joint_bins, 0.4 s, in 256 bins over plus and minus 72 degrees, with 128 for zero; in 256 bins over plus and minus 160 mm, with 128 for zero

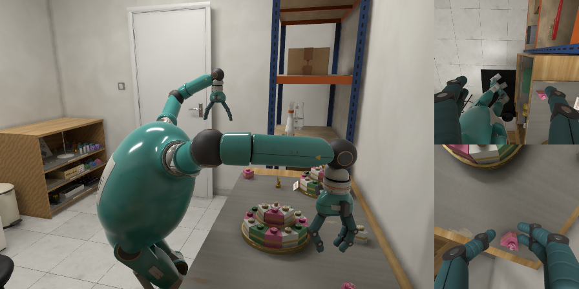R joints 88 124 -76 78 114 -87 -15, 328 -679 125, 0 0 -100, 99 -14 0, 36, tips 0 -27 145, 12 26 146, -12 26 147. L joints 148 94 -84 106 -57 113 12, 394 316 295, 0 1 -100, 80 -60 0, 126, tips 0 75 145, 12 -74 147, -12 -74 147. Torso joints 396. Base. Camera -143 -1162 541, 33 91 -25, 94 -34 -1

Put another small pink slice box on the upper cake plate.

122 115 119 97 134 133 128 73 128 128 128 128 128 128 128 128 128 128 128 128 128 128 128 128 255 128 128 128 128 128 128 128 128 128 128 128 128 128
